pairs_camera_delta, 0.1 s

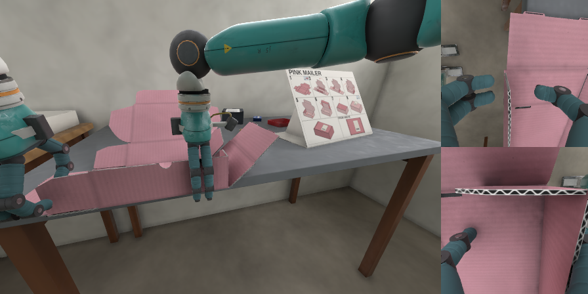R -49 64 358, -1 92 39, 25 38 -89, 105, tips 0 -62 145, 12 61 147, -12 60 147. L -278 77 264, -4 86 51, -26 -50 83, 48, tips 0 33 130, 12 -32 131, -12 -32 130. Base. Camera 203, 0 -93 -36

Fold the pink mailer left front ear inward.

R: position x=+2 y=+8 z=+0 rotation rx=-1.9 ry=+0.1 rz=-0.8 grip=-15 thumb thumb_x=+0 thumb_y=+10 thumb_z=+2 index index_x=+0 index_y=-2 index_z=+0 middle middle_x=+0 middle_y=+0 middle_z=+0 | L: position x=-8 y=-5 z=+17 rotation rx=-1.0 ry=+0.1 rz=-0.5 grip=+1 thumb thumb_x=+0 thumb_y=+0 thumb_z=+0 index index_x=+0 index_y=+0 index_z=+0 middle middle_x=+0 middle_y=+0 middle_z=+0
